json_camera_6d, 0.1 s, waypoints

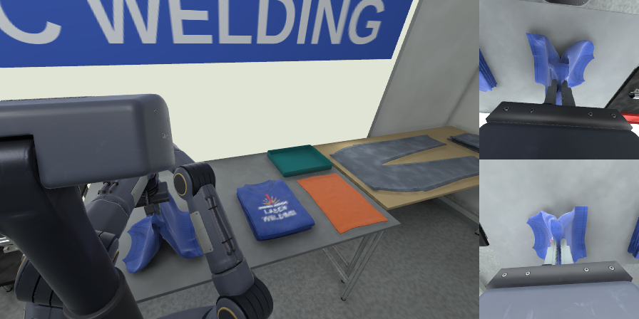R -341 83 884, -3 84 54, 95 -14 28, 6. L -285 175 740, -9 70 71, -95 15 -27, 9. Base. Camera 1614, 3 -84 -54
{"right": {"position": [-0.341, 0.083, 0.884], "rotation": [-0.310, -0.521, 0.795, 0.950, -0.143, 0.277], "gripper": 0.006}, "left": {"position": [-0.285, 0.175, 0.740], "rotation": [0.298, 0.698, -0.651, -0.950, 0.152, -0.273], "gripper": 0.009}, "base": [0.000, 0.000, 0.000]}

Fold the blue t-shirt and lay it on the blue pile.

{"right": {"position": [-0.329, 0.047, 0.834], "rotation": [-0.302, -0.522, 0.798, 0.953, -0.145, 0.266], "gripper": 0.004}, "left": {"position": [-0.279, 0.140, 0.689], "rotation": [0.290, 0.696, -0.657, -0.952, 0.137, -0.274], "gripper": 0.005}, "base": [0.001, 0.000, 0.000]}
